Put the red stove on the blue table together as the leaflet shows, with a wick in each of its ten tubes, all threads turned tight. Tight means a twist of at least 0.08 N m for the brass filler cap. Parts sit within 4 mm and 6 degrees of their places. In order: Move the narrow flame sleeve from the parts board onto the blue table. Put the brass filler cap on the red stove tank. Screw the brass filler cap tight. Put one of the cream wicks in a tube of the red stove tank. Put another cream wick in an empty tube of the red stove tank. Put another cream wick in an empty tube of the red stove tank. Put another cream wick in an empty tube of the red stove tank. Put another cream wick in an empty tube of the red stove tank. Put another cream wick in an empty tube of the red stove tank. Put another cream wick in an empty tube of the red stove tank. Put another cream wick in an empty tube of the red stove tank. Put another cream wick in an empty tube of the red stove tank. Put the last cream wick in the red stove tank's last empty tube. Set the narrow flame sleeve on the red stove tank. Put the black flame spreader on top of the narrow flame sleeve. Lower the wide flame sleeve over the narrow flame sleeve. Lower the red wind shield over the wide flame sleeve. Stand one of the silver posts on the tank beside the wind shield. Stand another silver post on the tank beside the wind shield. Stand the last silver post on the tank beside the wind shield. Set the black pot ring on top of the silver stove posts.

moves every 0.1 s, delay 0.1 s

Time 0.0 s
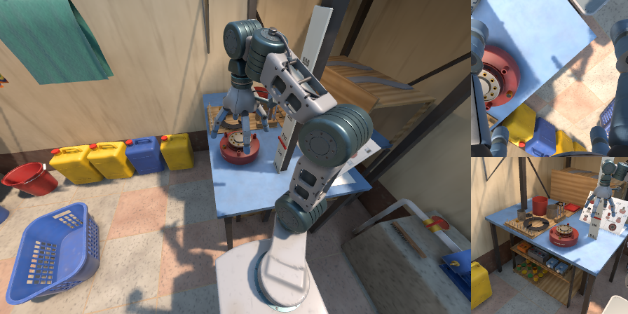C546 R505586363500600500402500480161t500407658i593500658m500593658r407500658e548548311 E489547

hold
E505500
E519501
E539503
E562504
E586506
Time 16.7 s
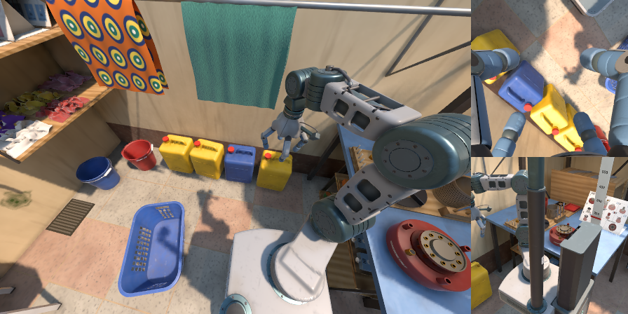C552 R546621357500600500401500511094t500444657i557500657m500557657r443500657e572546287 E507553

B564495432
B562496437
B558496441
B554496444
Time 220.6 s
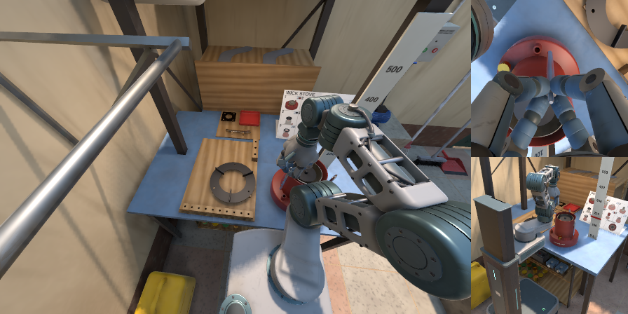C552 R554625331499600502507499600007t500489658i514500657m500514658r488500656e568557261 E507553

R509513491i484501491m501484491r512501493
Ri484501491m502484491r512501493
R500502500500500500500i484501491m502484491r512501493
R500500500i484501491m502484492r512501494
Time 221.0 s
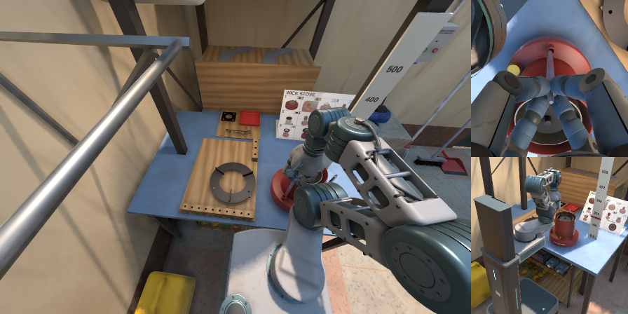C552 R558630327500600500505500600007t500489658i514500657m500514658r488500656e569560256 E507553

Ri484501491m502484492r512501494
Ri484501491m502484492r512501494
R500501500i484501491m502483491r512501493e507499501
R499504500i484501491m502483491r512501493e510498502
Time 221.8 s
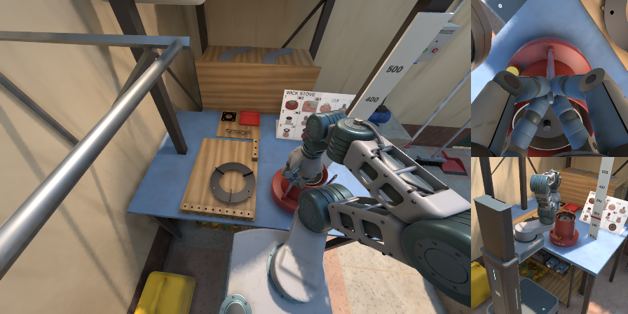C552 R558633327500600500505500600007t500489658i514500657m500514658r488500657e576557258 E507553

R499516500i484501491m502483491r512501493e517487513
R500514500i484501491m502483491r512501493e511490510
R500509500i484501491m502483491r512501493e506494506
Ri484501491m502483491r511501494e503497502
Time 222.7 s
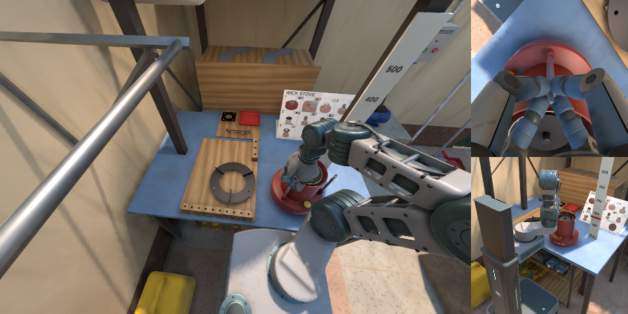C552 R557639328500600500505500600007t500489658i514500657m500514658r488500656e585551265 E507553

Rt500499500i501500500m500501500r499500500
R500501499t500497500i503500500m500503500r497500500
Rt500495500i505500500m500505500r495500500
Rt500490500i509500500m500507499r491500500
Rt500493499i506500500m500505499r494500500
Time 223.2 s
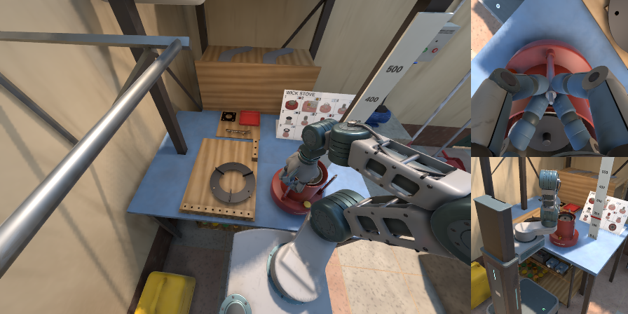C552 R557639327500600500505500600015t500484658i518500657m500518658r484500657e585552264 E507553

Ri502500500m500502499
Rr499500501
hold
hold
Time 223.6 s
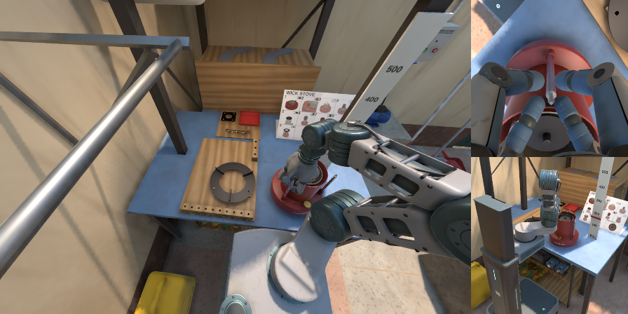C552 R557639327500600500505500600024t500479657i522500657m500522657r479500657e585552264 E507553

Rt500500501
R500499500
R501495500e504498501
R500489500e506497500
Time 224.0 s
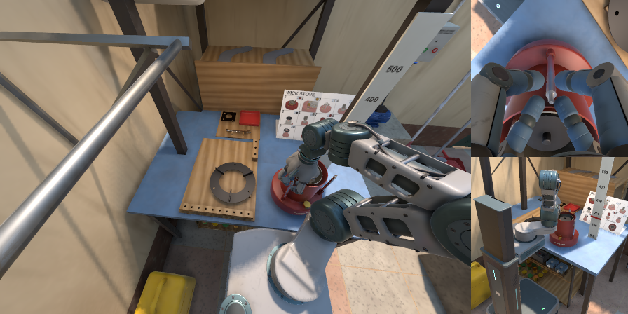C552 R557639327500600500505500600024t500479658i521500657m500522657r479500658e585552264 E507553

R499479501e506498499
R495472503t500494500i506500500m500506500r494500500
R488474506500502500500t500482500i518500500m500518500r482500500
R480483510500503500500t500472500i529500500m500529500r471500500
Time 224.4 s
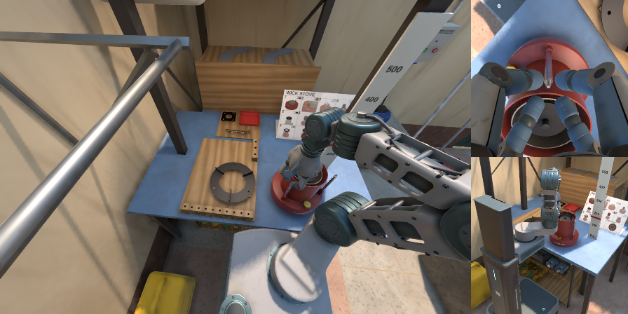C552 R556630328500600501505499600030t500475658i524500657m500524657r476500658e587551264 E507553

R470498516499505500500t500471499i530500500m500530500r470500499
R463511519499506500500t500481499r479500499
R459523521500506500500
R459531521501506500500
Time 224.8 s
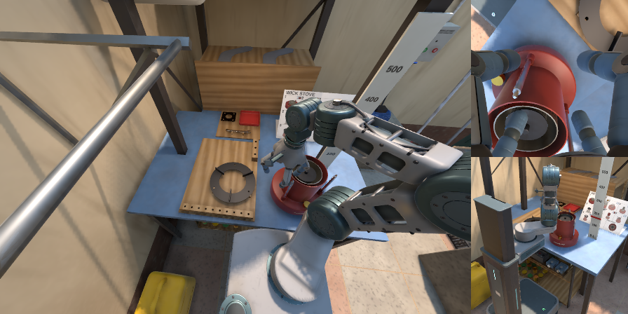C552 R543630334500600499513500599092t500444657i554500658m500555658r445500657e582549274 E507553

R459535520501506500500
R460537520500506501500
R461539519501506501500
R463540519501506501500
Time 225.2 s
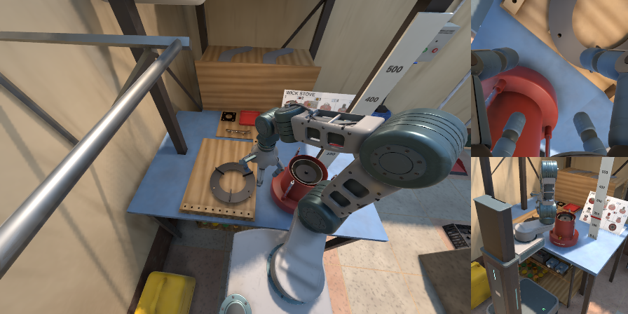C552 R526645343501600499521501598095t500443657i557500657m500557657r443500657e568546292 E507553

R463540519501506501500
R464541519501506501500
R466542518501505501500
R468541516501505501500
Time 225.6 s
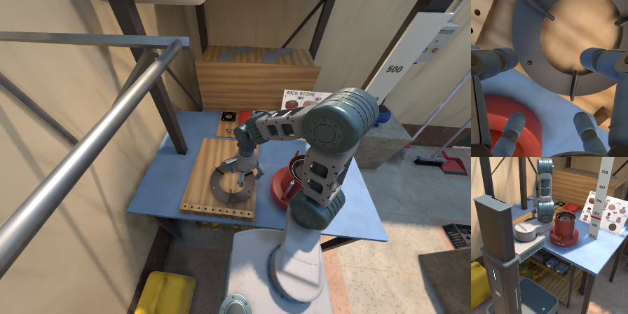C552 R510662350501600499530501595095t500443657i557500657m500557657r443500657e549548309 E507553

R473535514501504501500
R478528511501503501500
R486520508502502501500
R491512505
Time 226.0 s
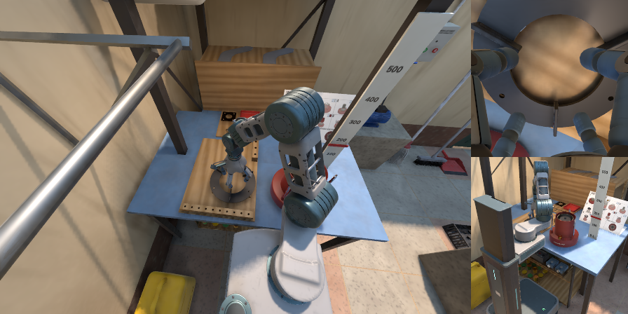C552 R499676355501600499535501594095t500443657i557500657m500557657r443500657e533555322 E507553

R497505502501501500500
hold
hold
R500505500500500501500
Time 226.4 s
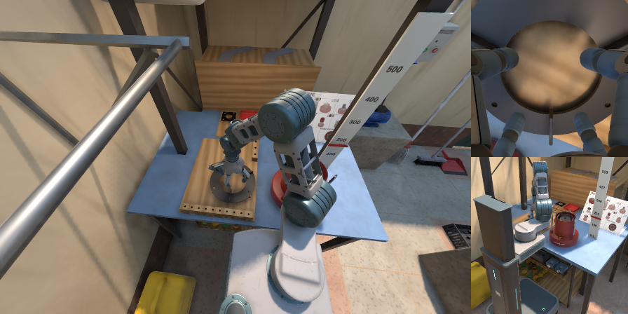C552 R498678356501600500536500593095t500443657i557500657m500557657r443500657e530557324 E507553

R499512501
R500520501
R500523500
R500521500
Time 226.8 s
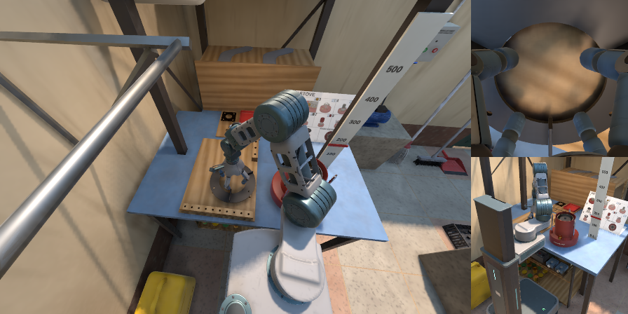C552 R498684357500600500536500593095t500443657i557500657m500557657r443500657e528559326 E507553

R499515500t500494500i506500500m500506500r494500500
R499507500500498501500t500482500i518500500m500518500r482500500
R500502500500497500500t500475501i529500500m500529500r471500500
R501500500500499500500t500469500i533500499m500533499r465500499
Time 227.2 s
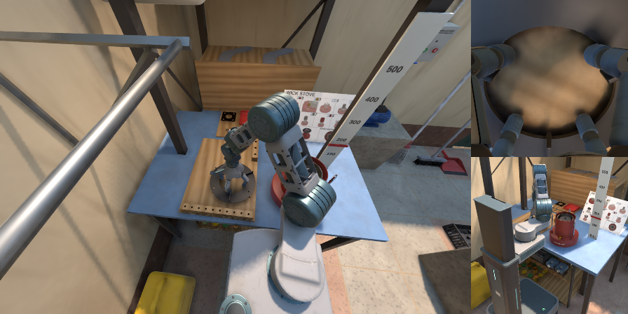C552 R498690357500600500535500594105t500438658i562500658m500561658r439500658e524563330 E507553

R501501499500501500500t500465498i538500497m500538497r460500496
Rt500460493i543500492m500543492r455500491
R500504499501499500500t500455486i547500485m500549485r452500485
R500505499500500500500t500452482i551500480m500552481r449500481
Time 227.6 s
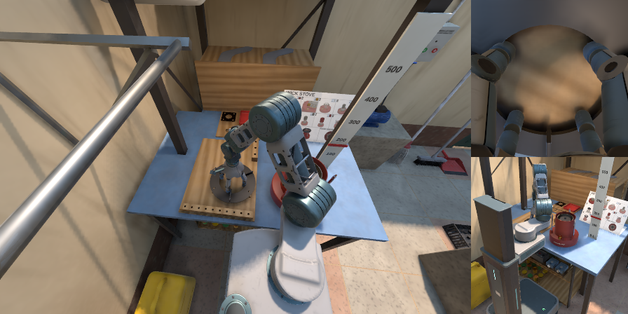C552 R497688357500600500534500594108t500436667i564500667m500563666r437500666e525562330 E507553

R500505499500501500500t500447478i556500476m500556476r444500476
R501504499t500443474i560500471m500561472r440500471
R501504499500500500500t500439471i565500467m500565468r435500467
R501503499500501500500i569500462m500569463r431500463
R500502499i570500461m500571461r429500462
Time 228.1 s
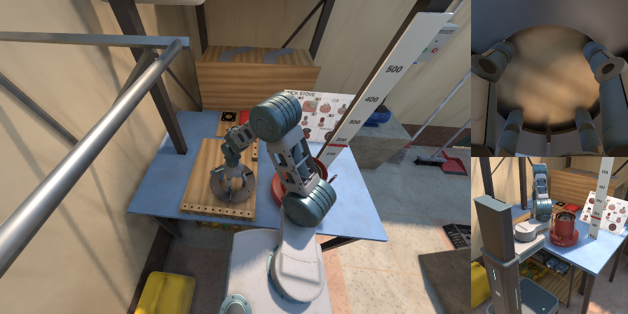C552 R498688357499600500534500594108t500436666i564500667m500563667r437500665e525562329 E507553

R500501499
R500501499500499500500
R500500499500500500500
R500500500500502500500
hold
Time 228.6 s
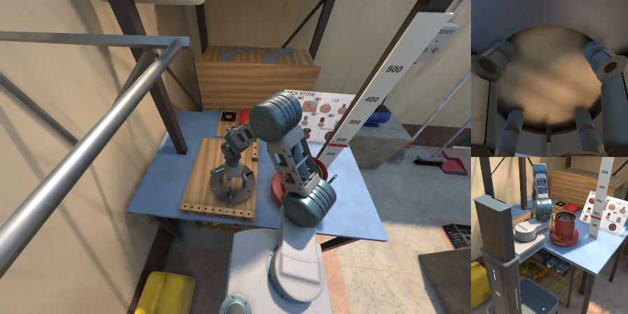C552 R498688357499600500534500594108t500436666i564500666m500562666r437500666e525562329 E507553

hold
hold
R501493500
R501485500
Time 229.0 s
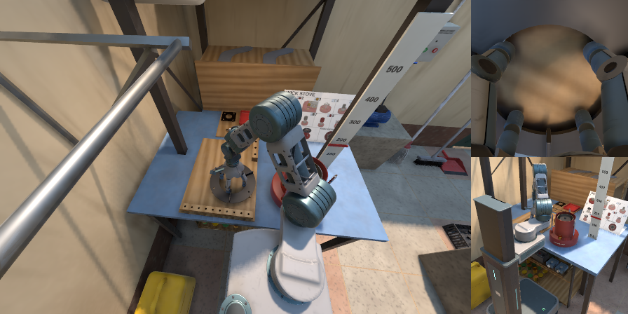C552 R498688357500600500535500594108t500436666i564500666m500562666r437500666e525562329 E507553

R502471499e517487485
R505459498e525482479
R512447498500499500500
R520441497500498500500
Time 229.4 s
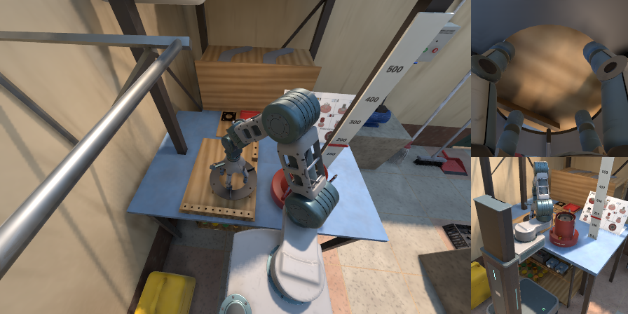C552 R499675356499600500535500594108t500436666i564500666m500562666r437500666e532557323 E507553

R527441496500497500500
R533443495500497500500
R538445494499496499500
R542448492499496499500
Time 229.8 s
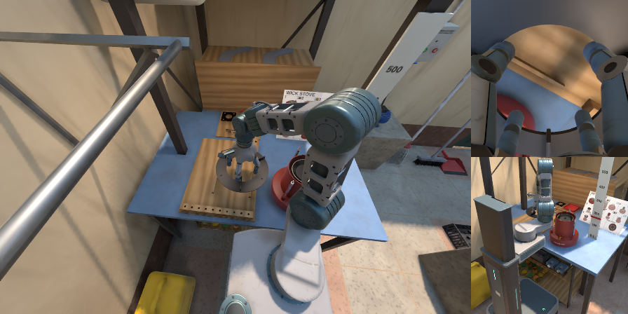C552 R511650355499600501531500595108t500436666i564500666m500562666r437500666e549548309 E507553

R546452492500496499500
R549456492500496500500
R553460491499495500500
R556465491499494499500
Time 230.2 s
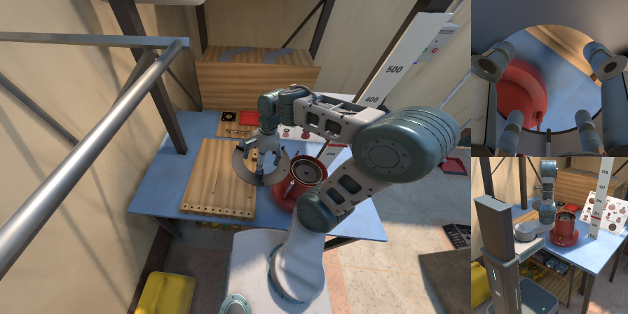C552 R530631351499600501525500597108t500436666i564500666m500562666r437500666e566546294 E507553

R560473490500494499500
R562481490500495499500
R564492489499495499500
R563503489499494499500
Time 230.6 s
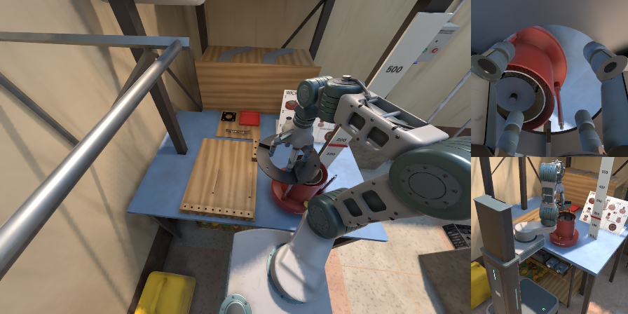C552 R555621348499600500516500599108t500435666i564500666m500562666r437500666e576547280 E507553

R553515491500495500500
R541522493500497500500e509499494
R524521496500498499500
R511516498
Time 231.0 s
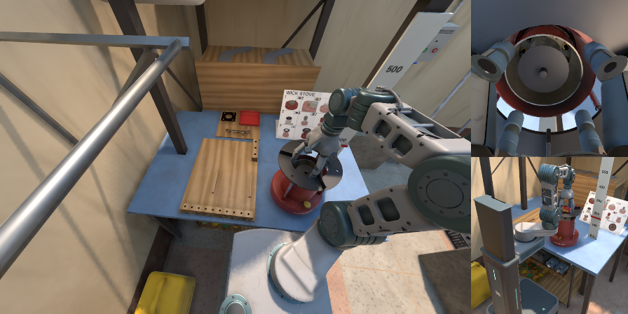C552 R576628344499600500509500600108t500435666i564500666m500562666r437500666e579547274 E507553

R503508499
hold
hold
hold
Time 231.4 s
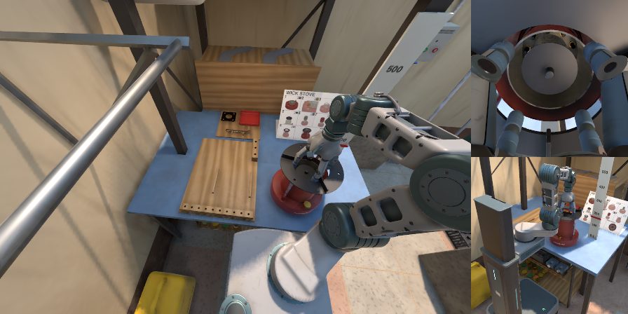C552 R577631344500600500509500600108t500435666i564500666m500562666r437500666e580547274 E507553

hold
R499501501
R499504501
R499507500
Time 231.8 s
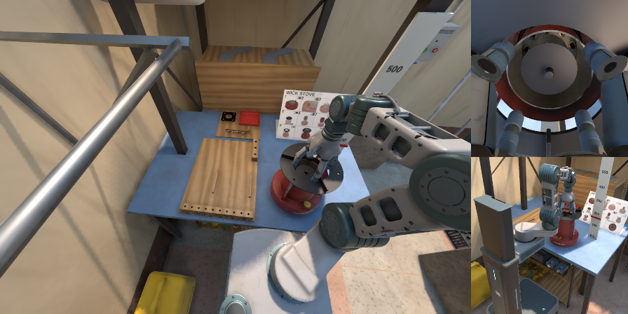C552 R577632344500600500509500600108t500435666i564500666m500562666r437500666e580547275 E507553

R500508499
R500508499
R500508500
hold
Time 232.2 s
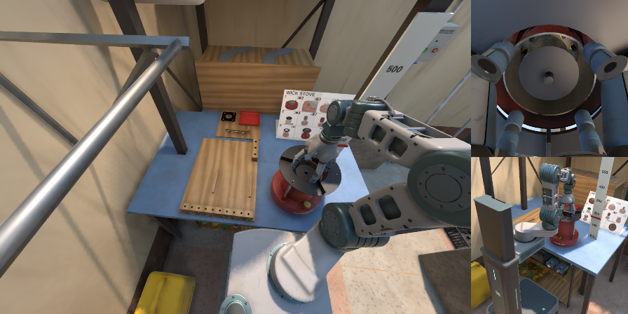C552 R577636344500600500509500600108t500435666i564500666m500562666r437500666e580546276 E507553

hold
hold
R500500500500498500500t500473489i531500487m500532487r470500488
R500500500500497500500t500480491i522500490m500523490r479500491
R500500500500499500500t500484492i518500492m500519492r483500492
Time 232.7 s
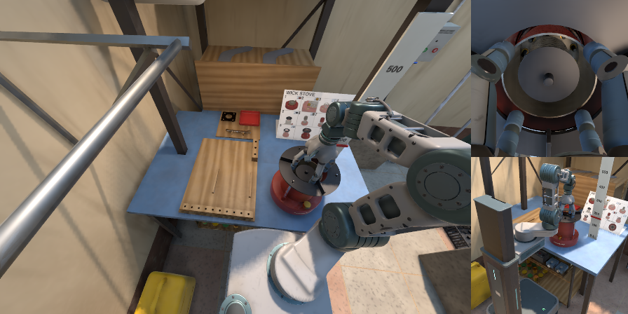C552 R577636344500600500508500600108t500436665i563500666m500562666r437500665e580546276 E507553

R500500500500502500500t500493495i509500495m500510495r492500495
R500500500500501500500t500499496i502500496m500503496r499500496
R500500500500498500500t500504498i498500497m500499497r505500498
R500500499500499500500t500503499i499500498r503500499
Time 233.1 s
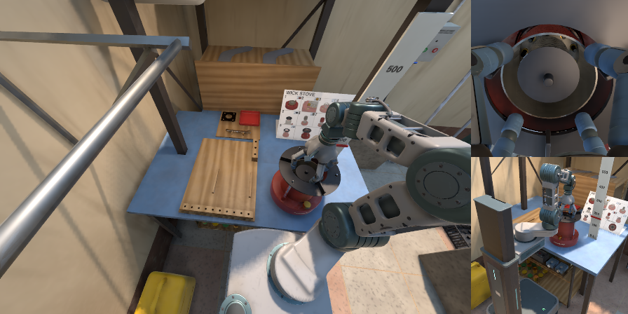C552 R577637344500600500508500600107t500436658i563500659m500561659r438500658e580546277 E507553

R500501500500502500500t500505500i496500500m500496500r504500500
R500501500500501500500t500501500i499500500m500499500r501500500
R500501500500498500500t500513499i480500498m500480498r520500498
R500501500500499500500t500503500i497500500m500498500r501500500
